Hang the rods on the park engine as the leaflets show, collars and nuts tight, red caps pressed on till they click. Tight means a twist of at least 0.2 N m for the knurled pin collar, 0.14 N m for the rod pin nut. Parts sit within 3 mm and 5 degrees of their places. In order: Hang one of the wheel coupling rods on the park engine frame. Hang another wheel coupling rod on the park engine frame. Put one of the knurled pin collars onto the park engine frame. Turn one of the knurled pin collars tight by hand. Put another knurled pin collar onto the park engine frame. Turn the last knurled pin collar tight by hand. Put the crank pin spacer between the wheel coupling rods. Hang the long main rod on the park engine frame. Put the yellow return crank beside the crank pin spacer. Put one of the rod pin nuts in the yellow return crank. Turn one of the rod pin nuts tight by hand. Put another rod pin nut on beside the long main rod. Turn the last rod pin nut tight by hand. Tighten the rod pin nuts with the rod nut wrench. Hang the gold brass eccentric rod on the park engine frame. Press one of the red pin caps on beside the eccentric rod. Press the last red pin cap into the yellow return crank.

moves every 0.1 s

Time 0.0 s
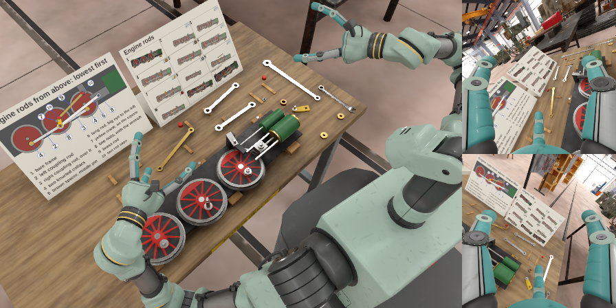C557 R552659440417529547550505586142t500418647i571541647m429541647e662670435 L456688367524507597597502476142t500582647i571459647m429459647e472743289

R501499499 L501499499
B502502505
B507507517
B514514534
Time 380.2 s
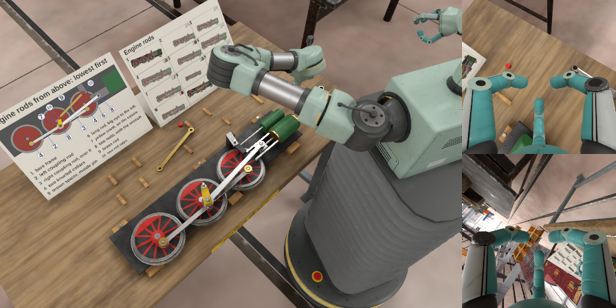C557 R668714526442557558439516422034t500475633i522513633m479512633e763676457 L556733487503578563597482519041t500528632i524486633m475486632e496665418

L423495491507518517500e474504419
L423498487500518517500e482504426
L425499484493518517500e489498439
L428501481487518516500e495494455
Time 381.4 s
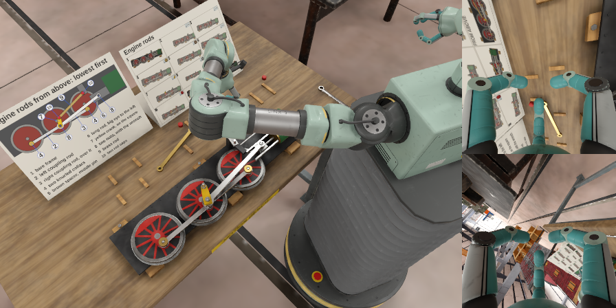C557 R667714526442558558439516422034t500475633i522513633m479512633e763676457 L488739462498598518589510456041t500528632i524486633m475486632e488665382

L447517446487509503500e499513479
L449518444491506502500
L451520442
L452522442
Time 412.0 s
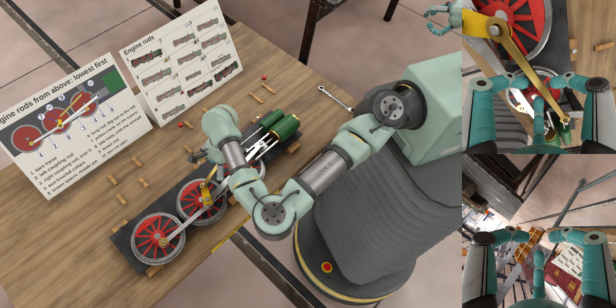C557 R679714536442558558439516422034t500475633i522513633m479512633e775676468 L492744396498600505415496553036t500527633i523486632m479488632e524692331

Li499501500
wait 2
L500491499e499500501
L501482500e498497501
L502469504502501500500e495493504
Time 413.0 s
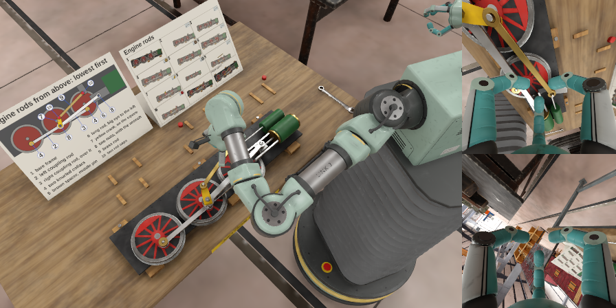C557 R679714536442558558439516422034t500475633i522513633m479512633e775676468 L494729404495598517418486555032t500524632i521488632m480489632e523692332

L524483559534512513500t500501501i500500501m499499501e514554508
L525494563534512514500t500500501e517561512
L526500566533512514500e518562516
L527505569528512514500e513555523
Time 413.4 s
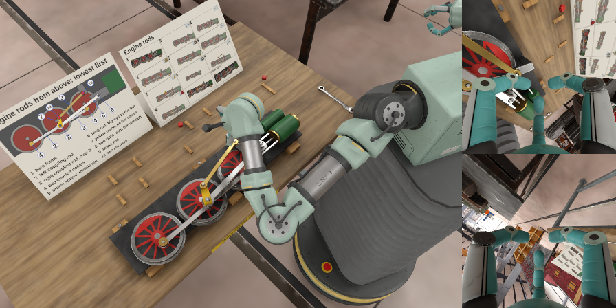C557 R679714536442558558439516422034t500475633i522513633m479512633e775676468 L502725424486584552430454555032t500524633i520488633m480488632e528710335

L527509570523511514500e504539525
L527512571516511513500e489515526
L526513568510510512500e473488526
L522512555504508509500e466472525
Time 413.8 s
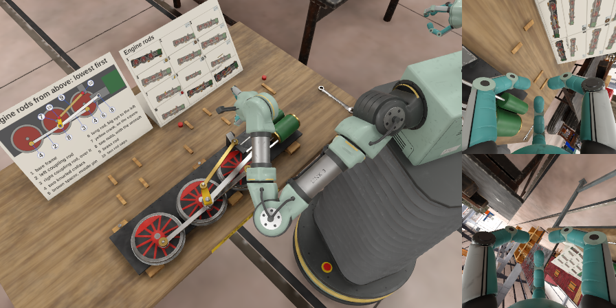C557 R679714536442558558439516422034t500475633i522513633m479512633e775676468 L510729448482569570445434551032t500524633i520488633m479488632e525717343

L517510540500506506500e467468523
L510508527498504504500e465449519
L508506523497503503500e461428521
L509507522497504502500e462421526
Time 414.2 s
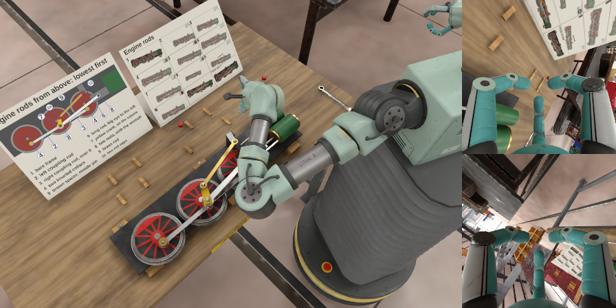C557 R679714536442558558439516422034t500475633i522513633m479512633e775676468 L514732460482569570452431555032t500524633i520488633m479488632e514702350

L511507524496504501500e466427538
L513510530492505501500
L514511538488506502500e470426581
L516513545484507502500e478432597
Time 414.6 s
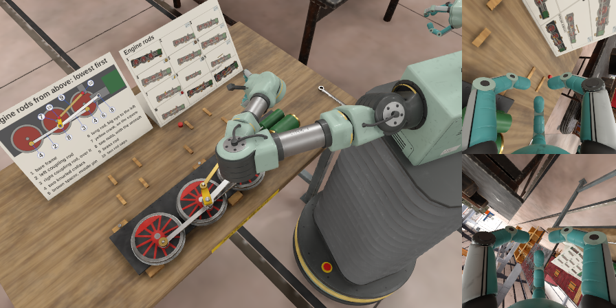C557 R679714536442558558439516422034t500475633i522513633m479512633e775676468 L517735469484574565456435562032t500524633i520488633m479488632e502676366

L519518554478508501500e489447613
L522521561473510500500e501462621
L523524566467511498500e514478627
L525526566465511496500e527491625
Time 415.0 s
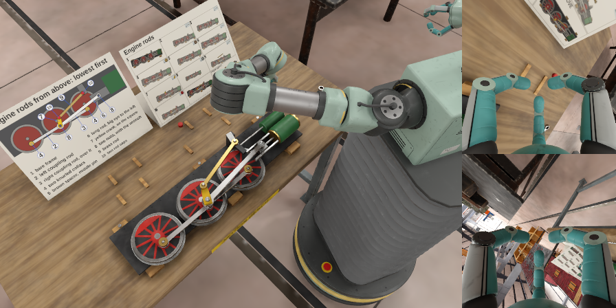C557 R679714536442558558439516422034t500475633i522513633m479512633e775676468 L522742487488589543464456582032t500524633i520488633m479488632e501662404

L525527562466511494500
L524528557468510493500
L521526546475509494500
L516524534483507495500
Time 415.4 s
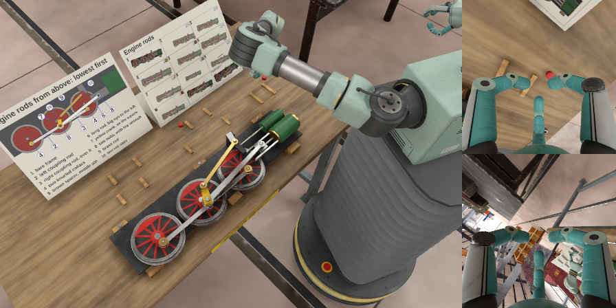C557 R679714537442558558439516422034t500475633i522513633m479512633e775676468 L530752506497600508473492596032t500524633i520488633m479488632e514663440

L510518520491504497500
L504510509
hold
hold
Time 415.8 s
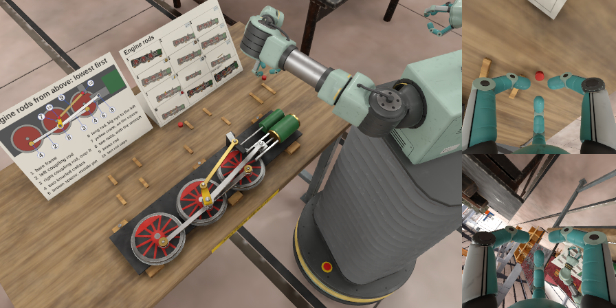C557 R680714536442558558439516422034t500475633i522513633m479512633e775676467 L533757511500600500476500597032t500524633i520488633m479488632e520667449

hold
hold
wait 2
L498499498
hold
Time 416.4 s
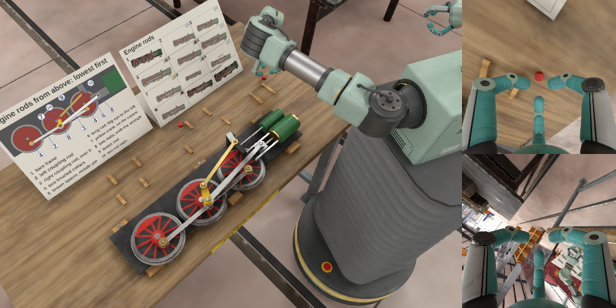C557 R680714536442558558439516422034t500475633i522513633m479512633e775676468 L532757511500600500476500597032t500524633i520488633m479488632e520667449

L498499498
hold
L499499499
hold
hold
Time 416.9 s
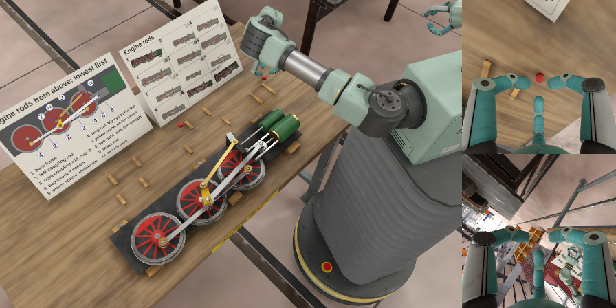C557 R680714536442558558439516422034t500475633i522513633m479512633e775676468 L532757511500600500476500597032t500524633i520488633m479488632e520667448

L500508499
L500516500
L500523500
L500522500
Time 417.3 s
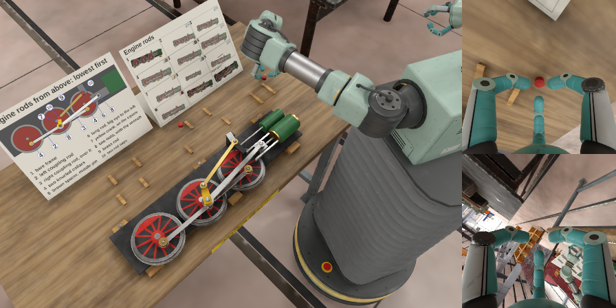C557 R680714536442558558439516422034t500475633i522513633m479512633e775676468 L532763511500600500476500597032t500524633i520488633m479488632e520670449

L500516500
hold
hold
Lt500496500i496502500m503502500
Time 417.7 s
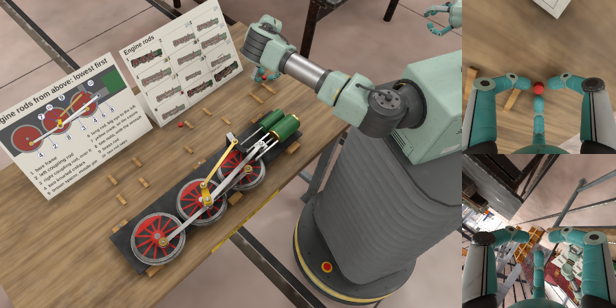C557 R679714536442558558439516422034t500475633i522513633m479512633e775676468 L532766512500600500476500597032t500524633i520488633m479488632e521673450

Lt500495500i496503500m504503500
Lt500495500i496503500
Lt500496500i495503500m504502500
Lt500497500i495502500m504502500
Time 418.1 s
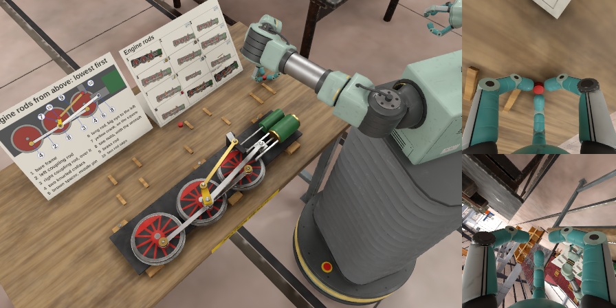C557 R680714536442558558439516422034t500475633i522513633m479512633e775676468 L532766512500600500476500597022t500518633i516491633m483491633e521673450

Lt500496500i495502500m504502500
Lt500496500i495503500m504502500
Lt500496500i495503500m504503500
Lt500499499i498502498m502501499
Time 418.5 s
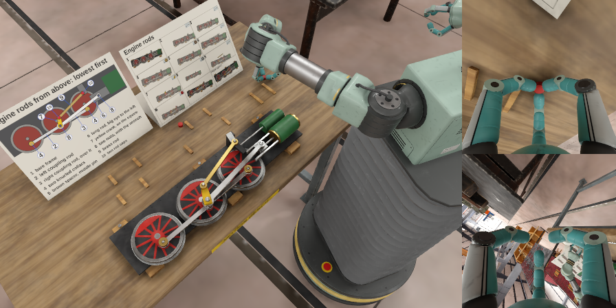C557 R680714536442558558439516422034t500475633i522513633m479512633e775676468 L532766512500600500476500597014t500515633i512493634m486492633e521673450

Lt500496496i493504494m507504495
Lt500493494i489506490m511506491
Lt500491494i488506490m513507490
Lt500494496i490505493m510506493
Lt500493496i489506492m511506492
hold
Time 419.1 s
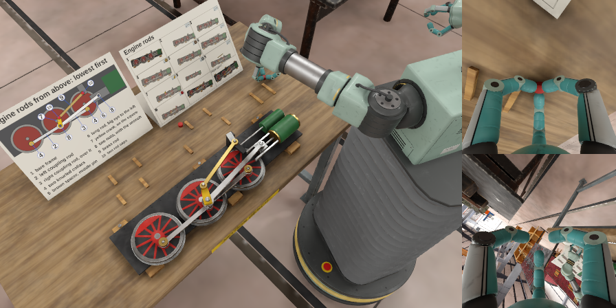C557 R680714536442558558439516422034t500475633i522513633m479512633e775676468 L532766512500600500476500597012t500514632i511494632m487493632e521673450

Lt500493495i488506491m512507491
hold
hold
L500495498
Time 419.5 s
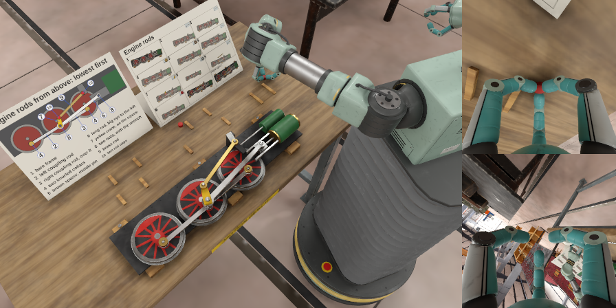C557 R680714536442558558439516422034t500475633i522513633m479512633e775676468 L532766512500600500476500597012t500514632i511494632m487493632e521673450

L500491498t500494496i490505493m511506492
L500485498t500496498i492504495m509505494
L499480497501500500500
L497471490504499501500
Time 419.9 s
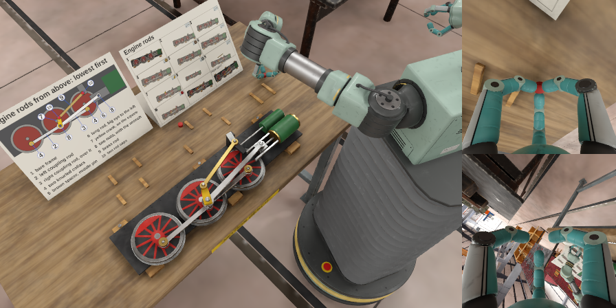C557 R680714536442558558439516422034t500475633i522513633m479512633e775676468 L532761511500600501476499597012t500514632i511494632m487493632e520670449

L494464481509496501500t500495497
L490463468517494502500
L488466457525492502500
L486470448531490501500i491504493m510505492e455502400
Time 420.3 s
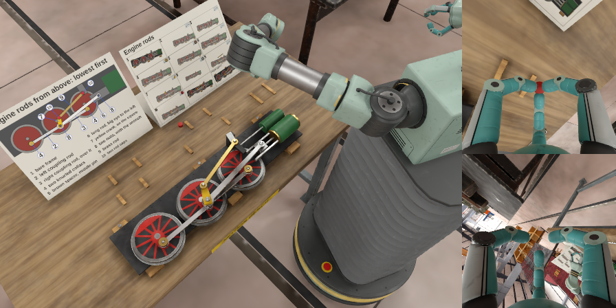C557 R680714536442557557439516422034t500475633i522513633m479512633e775676467 L529751504497599516471484594012t500514632i511494632m487493632e510663434

L486472442536489500500i492504494m509505493e460519384
L485473438537488498500i491504494m510505493e471528375
L483475434536488497500t500493496i489505492m511506492
L482476431531488495500t500493495i488506491m512506491
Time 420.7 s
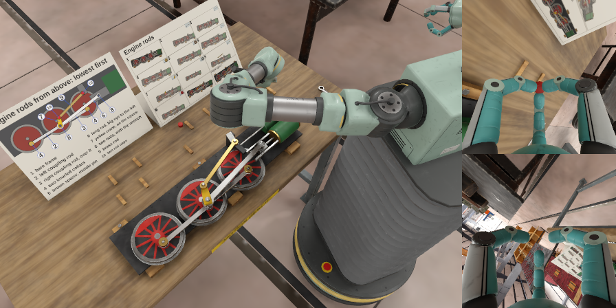C557 R679714536442557558439516422034t500475633i522513633m479512633e775675468 L522742483493582556458446573012t500514632i511494632m487493632e499670394

L481478428524488494500
L480479427515488492500
L479481427505488490500m512507491e536521402
L478483429494488489500
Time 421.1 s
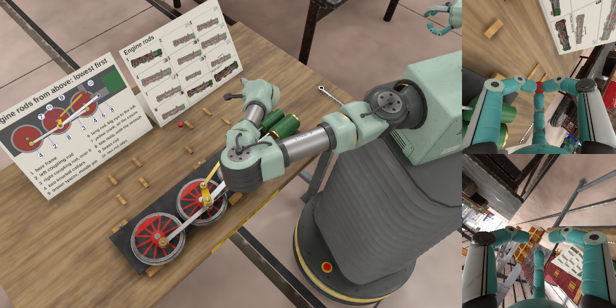C557 R679714536442557558439516422034t500475633i522513633m479512633e775676468 L516736462491573568445439558012t500514632i511494632m487493632e506678355

L478485430484488488500
L479487431475488488500
L479489433467487487500
L480493435462487488500
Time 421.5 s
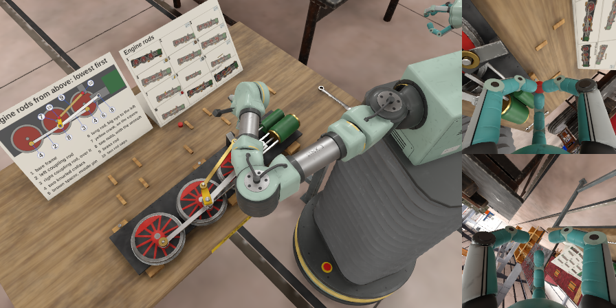C557 R679714536442558558439516422034t500475633i522513633m479512633e775676468 L508732437493590544428465560012t500514632i511494632m487493632e514678341

L482497439458487489500
L485503446462488491500
L489509459470490493500
L492512473481493496500
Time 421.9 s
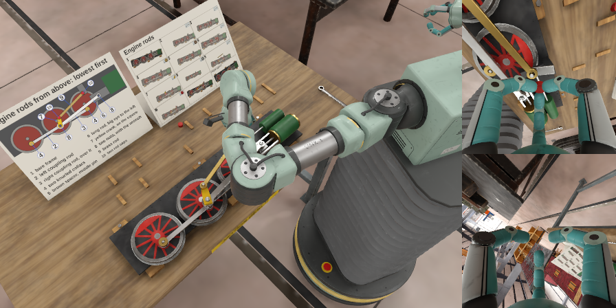C557 R679714536442558557439516422034t500475633i522513633m479512633e775676468 L503734419499600506419496558012t500514632i511494632m487493632e512673345

L496509485
hold
hold
L501499499499500500500
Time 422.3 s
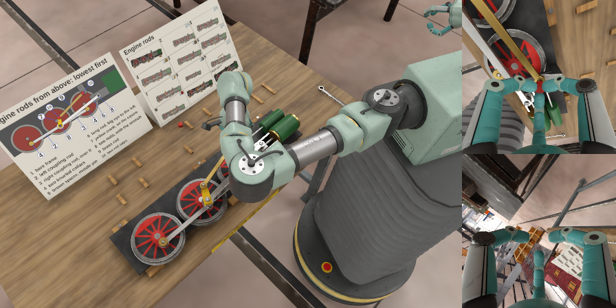C557 R679714536442558558439516422034t500475633i522513633m479512633e775675468 L502735416500600501417500556012t500514632i511494632m487493632e511672346

L501499500e498504503
hold
hold
hold
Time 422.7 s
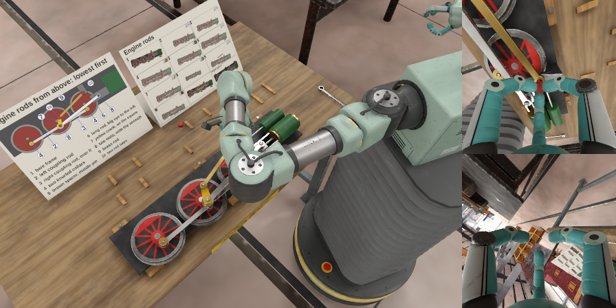C557 R679714536442558558439516422034t500475633i522513633m479512633e775676468 L502736416500600500417500556012t500514632i511494632m487493632e511673347

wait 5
L502499500
hold
hold
hold
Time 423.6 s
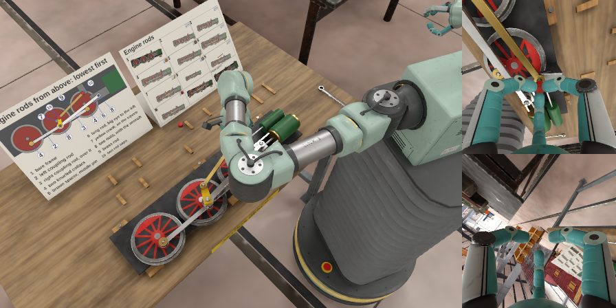C557 R679714536442558558439516422034t500475633i522513633m479512633e775676468 L502736417500600500417500556012t500514632i511494632m487493632e510673347

hold
Li488505491
L500499498
L500500498
L500502498
L501504499
L501505499
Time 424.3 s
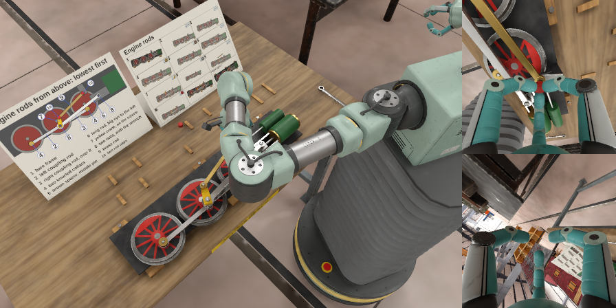C557 R679714536442558558439516422034t500475633i522513633m479512633e775676468 L502736416500600500417500556012t500514632i511494632m487493632e511673347

L501505499
L501505499
L500506499
L500506499
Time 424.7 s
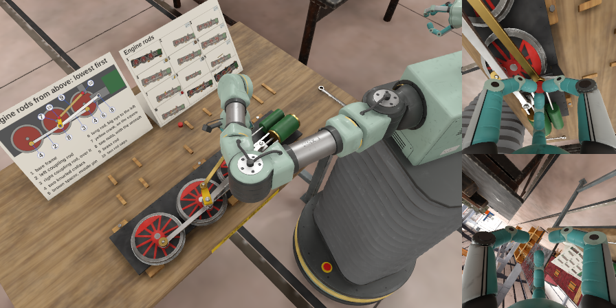C557 R679714536442558558439516422034t500475633i522513633m479512633e775676468 L502739416500600500418500557012t500514632i511494632m487493632e511673347

L501506499
L501507499
L500508499
hold
